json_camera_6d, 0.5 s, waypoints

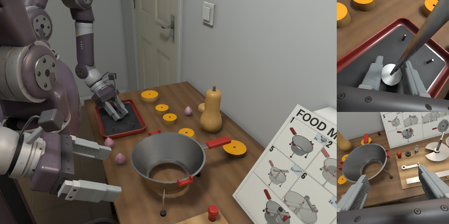R -114 110 470, 78 30 55, 34 53 -78, 94. L -193 10 1022, 61 79 5, -52 45 -73, 38. Base. Camera 574, 0 -85 -52
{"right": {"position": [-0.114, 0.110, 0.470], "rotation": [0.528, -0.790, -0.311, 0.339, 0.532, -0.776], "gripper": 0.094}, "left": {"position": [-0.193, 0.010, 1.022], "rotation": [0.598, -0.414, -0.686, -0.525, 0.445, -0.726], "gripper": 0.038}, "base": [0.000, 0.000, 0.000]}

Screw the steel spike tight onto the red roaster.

{"right": {"position": [-0.114, 0.110, 0.470], "rotation": [0.528, -0.790, -0.310, 0.339, 0.531, -0.776], "gripper": 0.094}, "left": {"position": [-0.191, 0.010, 1.024], "rotation": [0.398, -0.298, -0.868, -0.814, 0.321, -0.484], "gripper": 0.028}, "base": [0.000, 0.000, 0.000]}
